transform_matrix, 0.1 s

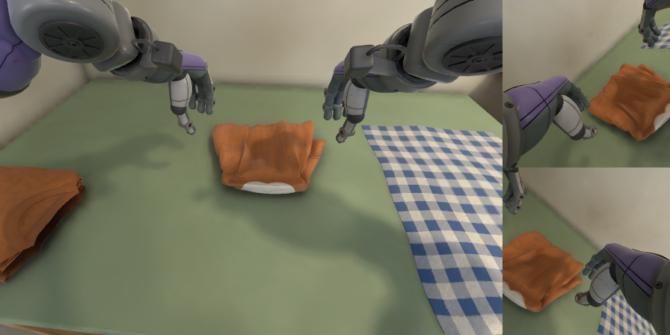R 535 -102 927, 11 2 -99, 98 18 11, 39, tips 15 20 125, 21 74 126, 4 74 126, -13 74 122. L 532 132 927, 11 -3 -99, -96 24 -12, 39, tips 14 -20 124, 21 -74 125, 4 -74 125, -13 -75 122. Base. Head 6 46. Camera 208 8 1145, 69 7 -72, 10 -100 0
right matrix: -0.184 0.977 0.111 0.535 0.983 0.183 0.019 -0.102 -0.002 0.113 -0.994 0.927; gripper: 0.039; thumb: 0.015 0.020 0.125; index: 0.021 0.074 0.126; middle: 0.004 0.074 0.126; ring: -0.013 0.074 0.122
left matrix: -0.241 -0.964 0.112 0.532 -0.970 0.239 -0.033 0.132 0.005 -0.117 -0.993 0.927; gripper: 0.039; thumb: 0.014 -0.020 0.124; index: 0.021 -0.074 0.125; middle: 0.004 -0.074 0.125; ring: -0.013 -0.075 0.122
base: 0.000 0.000 0.000
head: 0.100 0.800

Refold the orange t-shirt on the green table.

right matrix: -0.220 0.973 0.069 0.562 0.976 0.220 0.008 -0.118 -0.008 0.069 -0.998 0.934; gripper: 0.040; ring: -0.012 0.074 0.122
left matrix: -0.244 -0.967 0.067 0.559 -0.970 0.244 -0.020 0.148 0.003 -0.070 -0.998 0.934; gripper: 0.040; thumb: 0.015 -0.020 0.124; index: 0.021 -0.073 0.125; middle: 0.004 -0.075 0.125
head: 0.097 0.800
